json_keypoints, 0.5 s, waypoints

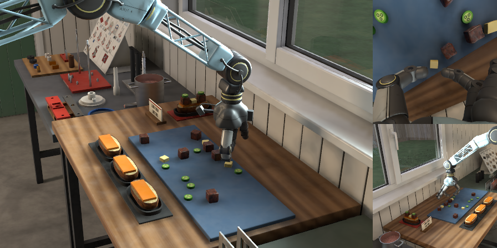R 933 -110 52, 1 2 -100, 69 72 2, 28, tips 0 -27 158, 30 125 157, 0 24 160, -30 120 161. Base. Camera 126 -1288 800, 44 79 -42, 87 -49 0
{"arm": {"points": [932.1, -111.9, 171.8, 916.8, -127.2, 51.4, 949.8, -92.8, 52.2], "thumb": [0.0, -26.8, 158.2], "index": [30.3, 124.6, 156.8], "middle": [0.0, 24.1, 160.1], "ring": [-30.3, 119.9, 161.3]}, "base": [0.0, 0.0, 0.000]}

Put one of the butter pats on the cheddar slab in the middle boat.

{"arm": {"points": [930.3, -111.1, 154.7, 915.5, -126.4, 34.2, 948.7, -91.9, 35.3], "thumb": [0.0, -26.6, 158.3], "index": [30.3, 124.5, 156.9], "middle": [0.0, 24.2, 160.3], "ring": [-30.3, 125.1, 156.7]}, "base": [-0.1, 0.0, 0.000]}
